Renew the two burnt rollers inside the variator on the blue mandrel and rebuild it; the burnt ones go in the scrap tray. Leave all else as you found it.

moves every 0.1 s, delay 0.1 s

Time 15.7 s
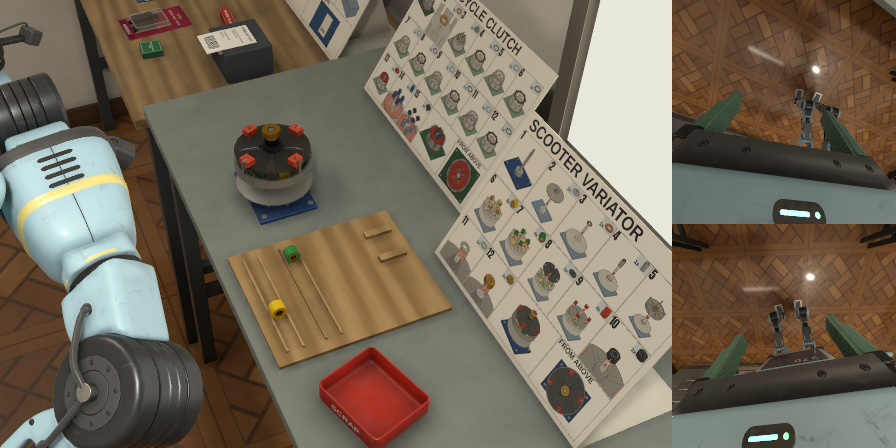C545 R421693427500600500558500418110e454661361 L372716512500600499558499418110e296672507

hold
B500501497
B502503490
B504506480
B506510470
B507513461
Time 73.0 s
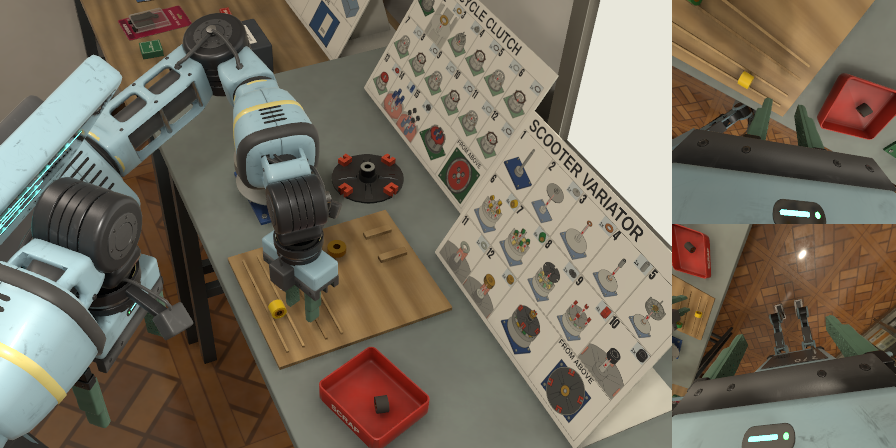C545 R445693388500600500466500406110e410661324 L483760469501600500568499426033e451693538

L482499520500518500500
L483499519501516500500
L486499516501513500500
L492499509500508501500
hold
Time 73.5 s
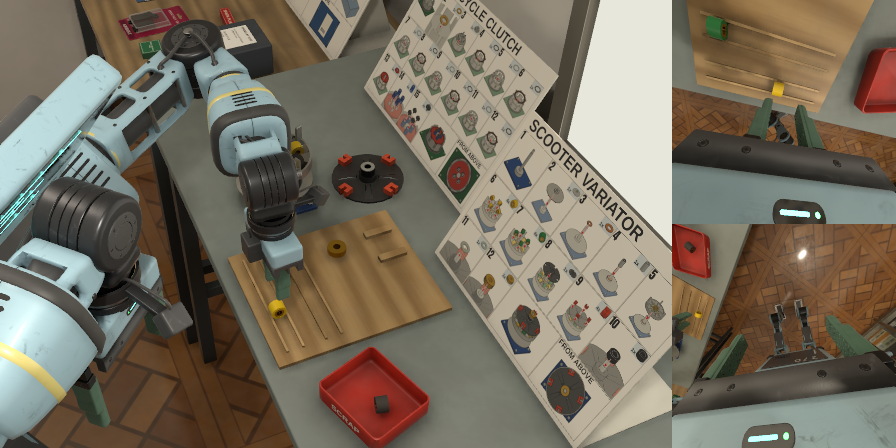C545 R445693388500600500466500406110e410661324 L474759479501600500542500409033e441703548

hold
hold
L501511501501499500500
L501522503
L501528503500499499500
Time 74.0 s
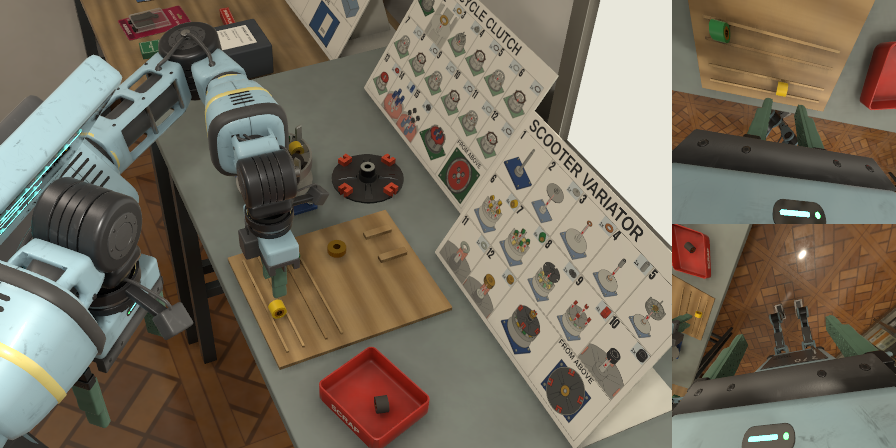C545 R445693388500600500466500406110e410661324 L473761479500600500540500408033e440704548

L501529503500499499500
L501523502
L501516500
L500508500
hold
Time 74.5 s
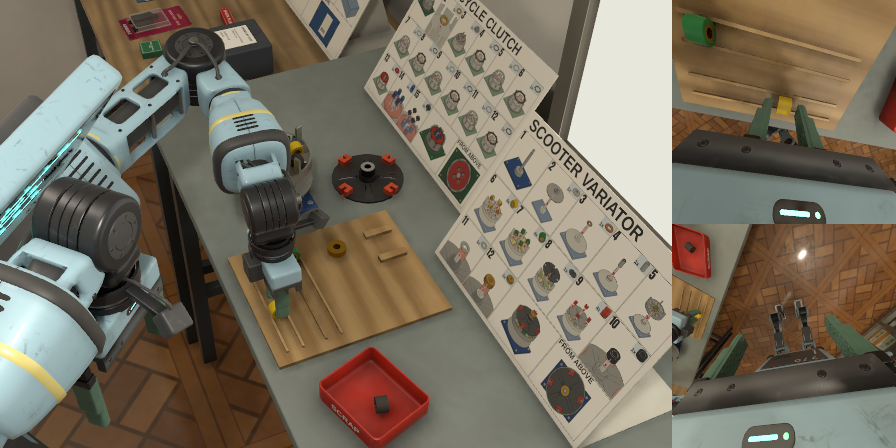C545 R445693388500600500466500406110e410661324 L474774481500600501541500409033e441706548

hold
hold
L500500499500500500468
hold
hold
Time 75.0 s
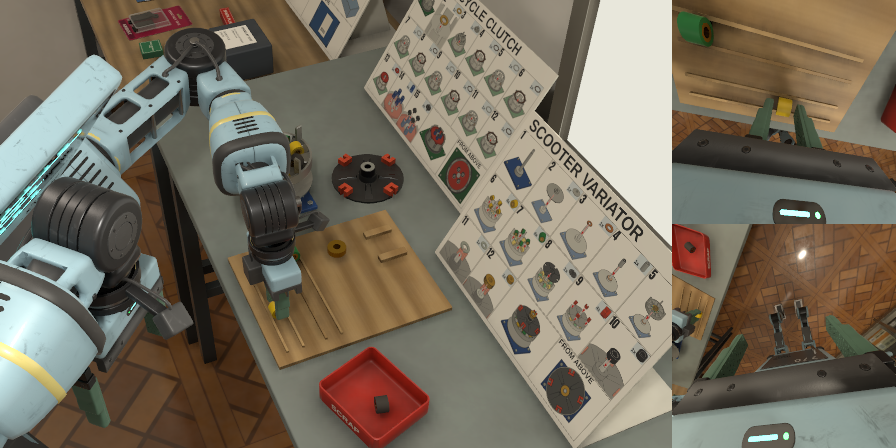C545 R445693388500600500466500406110e410661324 L474774480501600501541500409023e441707549

hold
hold
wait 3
L500493501
L500485503500499500500
L499478510500494500500
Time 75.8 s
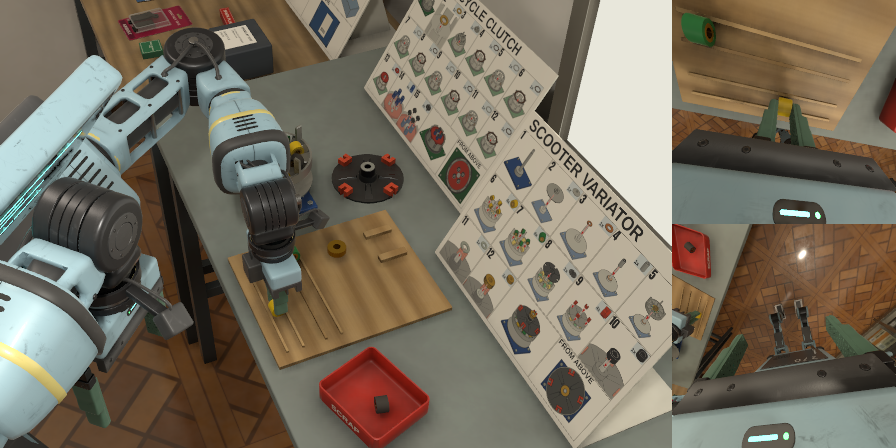C545 R445693388500600500466500406110e410661324 L474772481501600501541500409018e440707549

L498475518500488500500
L497477527500484500500
L497482532500483500500
L497485534500482500500e474526510
L497485535501482500500
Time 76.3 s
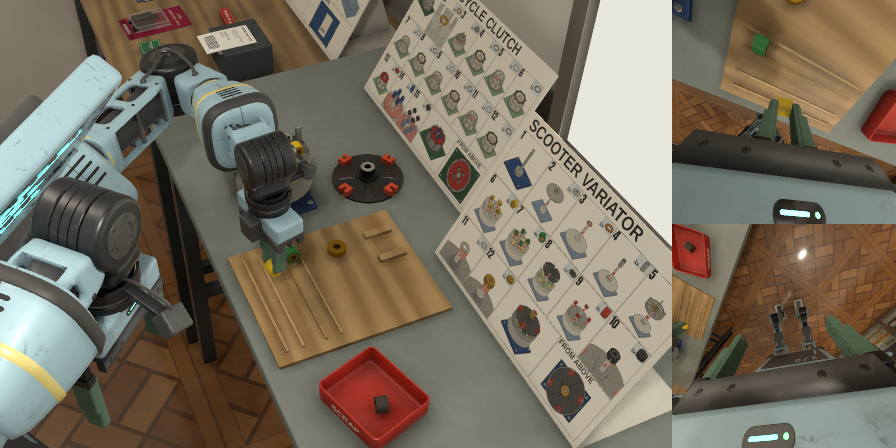C545 R445693388500600500466500406110e410661324 L472761493501600500563499422018e429717554

L497485536501482501500
L497485535500482500500
L497485534500482500500e482513503
L498485534500482500500e482505504
L497485534501482500500e483496504
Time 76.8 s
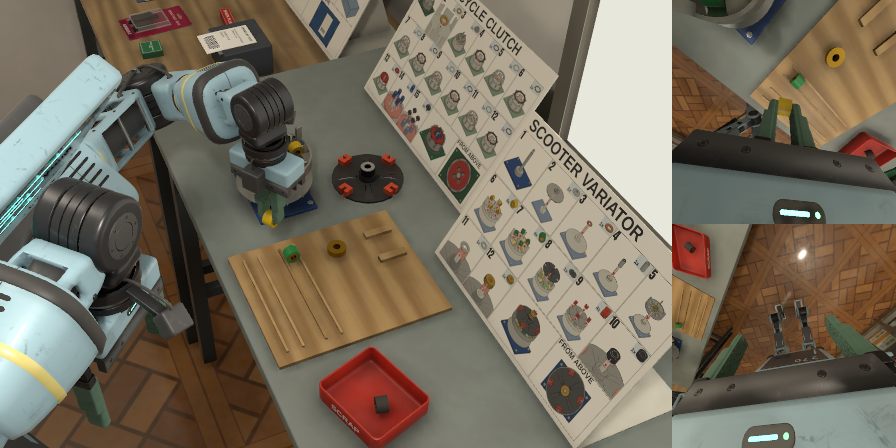C545 R445693388500600500466500406110e410661324 L470752513500600500585499448018e417728557

L497485534501482500500e480489506
L497486534500483500500e479486506
L498486533500483500500e481485505
L498485533500482500500e483485504
L497485534500482500500e484485503
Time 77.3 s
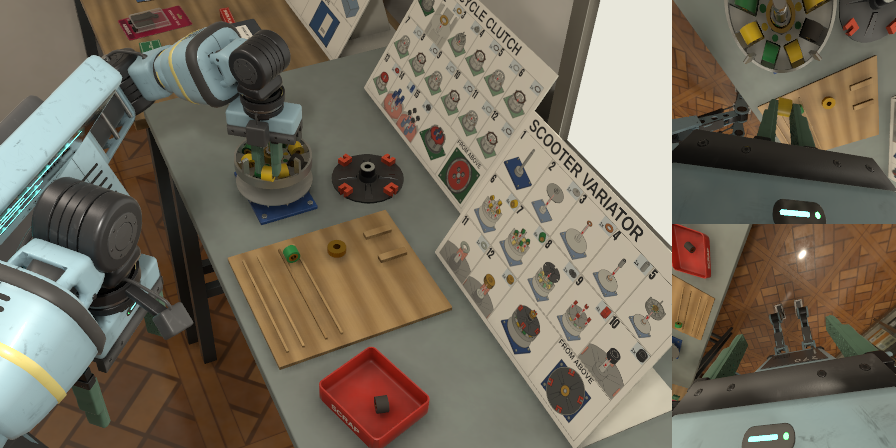C545 R445693388500600500466500406110e410661324 L468744531500600500598500479018e406723560

L497485535500482500500e485486503
Re500500499 L497486535500482500500e486485502
L497489535500483500500e487488501
L497492535500483500500e491490500
L497501535500482500500e490494500
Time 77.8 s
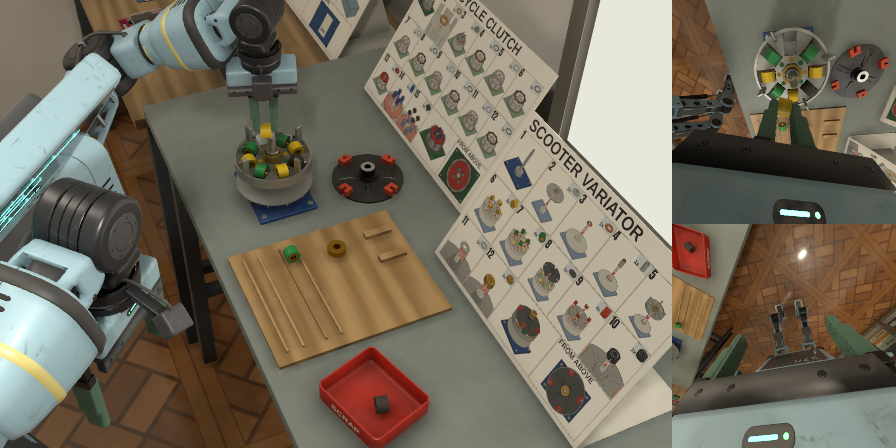C545 R445693388500600500466500406110e410661323 L466737551500600500599500513018e398716561

L497512532501482500500
L498516526501485500500
L499515518500489500500
L499509510500494500500
hold
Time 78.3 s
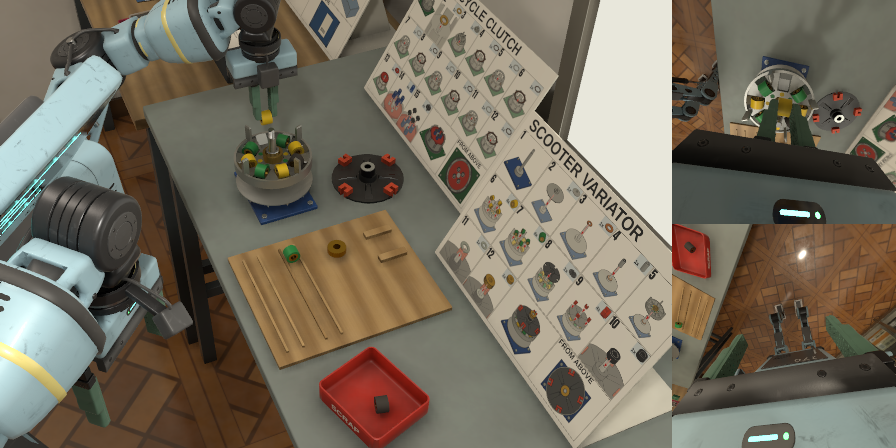C545 R445693388500600500466500406110e410661324 L464743564500600500592500539018e393715561

hold
hold
hold
L498510502
L496519505
L497520504
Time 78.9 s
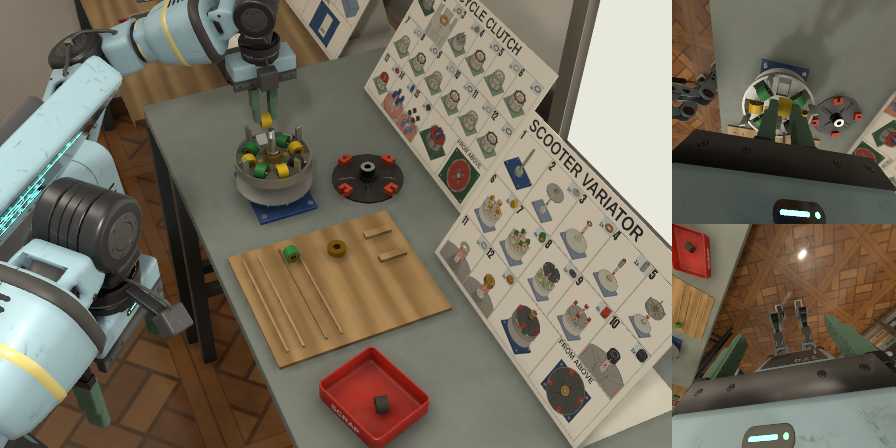C545 R445693388500600500466500406110e410661324 L464746565500600500592500540018e392715561

L499517502
L500513500
L500510500
L500509500
L500509500
